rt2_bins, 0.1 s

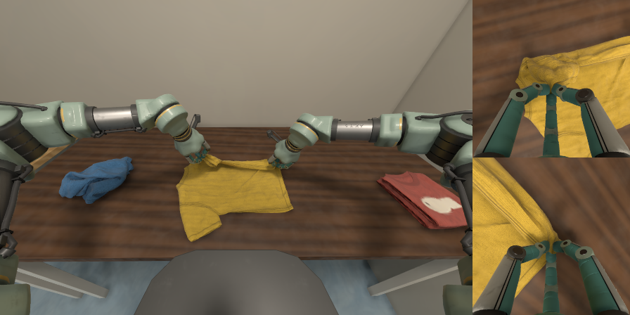R 598 -168 847, 40 14 -91, 29 -96 -2, 2, tips 0 -10 146, 8 6 146, -6 4 148. L 572 137 906, 40 -14 -91, 19 -96 22, 0, tips 0 8 146, 7 -5 145, -7 -4 147. Base. Head 0 40. Camera 111 0 1292, 76 0 -65, 0 -100 0

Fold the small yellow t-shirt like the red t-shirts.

0 127 128 126 128 130 128 177 128 128 128 128 128 128 128 128 128 122 128 123 128 131 128 178 128 128 128 128 128 128 128 128 128 128 128 128 128 128
